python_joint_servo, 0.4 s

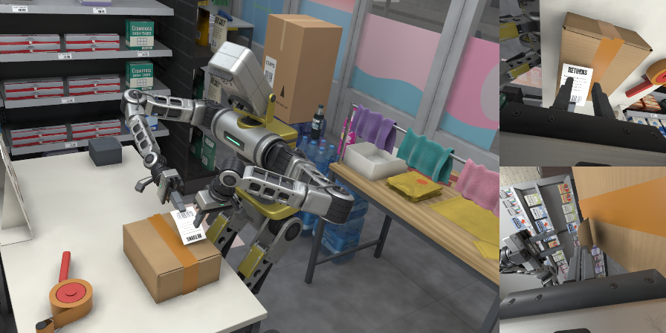R joints 101 27 -115 113 -132 -4 -48, 383 116 171, 7 94 -33, -2 -33 -94, 0. L joints 109 73 -93 116 -67 82 -48, 389 243 205, 10 -37 -93, 99 -1 12, 33. Torso joints 329. Base. Camera 1025 1114 956, -59 -66 -46, -78 62 12
right.servo_j([1.760, 0.479, -2.001, 1.977, -2.303, -0.062, -0.830])
right.gripper.move(0.000)
left.servo_j([1.903, 1.270, -1.615, 2.018, -1.167, 1.435, -0.832])
left.gripper.move(0.033)
torso.move(0.329)
base.move(0.000, 0.000, 0.000)

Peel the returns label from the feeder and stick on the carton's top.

right.servo_j([1.726, 0.480, -1.994, 1.969, -2.313, -0.057, -0.848])
left.servo_j([1.887, 1.248, -1.623, 2.014, -1.171, 1.431, -0.826])
